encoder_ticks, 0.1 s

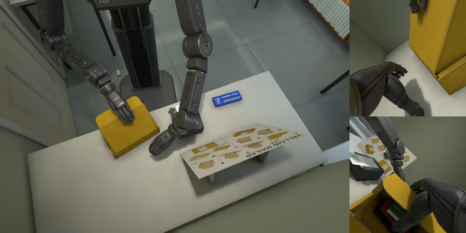R joints 0 27 -36 116 6 -42 18, 445 -57 909, 31 18 -93, 81 47 36, 79, tips 14 -6 103, 17 80 106, 3 90 105, -11 90 102, -24 88 86. L joints 40 14 -48 46 84 -46 -63, 575 59 812, 0 -16 -99, -47 87 -14, 81, tips 12 10 103, 17 -89 104, 3 -90 105, -11 -90 102, -24 -88 86. Torso joints 841. Base. Camera 837 85 1740, -38 6 -92, 15 99 0
2047,2355,1643,3372,2122,1565,2253,79,14,-6,103,17,80,106,3,90,105,-11,90,102,-24,88,86,2506,2205,1497,2573,3000,1528,1332,81,12,10,103,17,-89,104,3,-90,105,-11,-90,102,-24,-88,86,841,0,0,2048

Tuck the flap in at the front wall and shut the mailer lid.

2048,2354,1643,3371,2122,1565,2253,78,13,-6,103,17,79,107,3,89,105,-10,89,102,-24,89,85,2506,2205,1497,2572,3000,1527,1331,81,13,11,103,17,-89,104,3,-89,106,-11,-90,102,-24,-88,86,841,0,0,2048
